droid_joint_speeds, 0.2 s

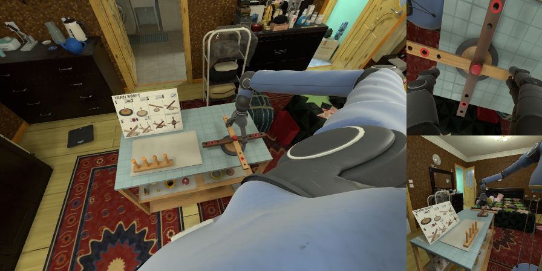R joints 32 77 -53 111 -76 -17 127, 515 -572 139, -3 0 -100, 99 -16 -3, 152, tips 0 -88 177, 15 86 179, -15 86 179. Torso joints 872. Base. Head -34 52. Camera 116 -53 940, 50 -34 -80, -56 -83 0

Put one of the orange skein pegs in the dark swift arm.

[0.07, 0.06, 0.08, 0.18, -0.11, 0.05, 0.19, 0.13, 0.000, 0.025, -0.001, 0.000, -0.024, -0.001, 0.000, -0.025, -0.001, -0.001, 0.000, 0.000, 0.00, 0.00, 0.00]
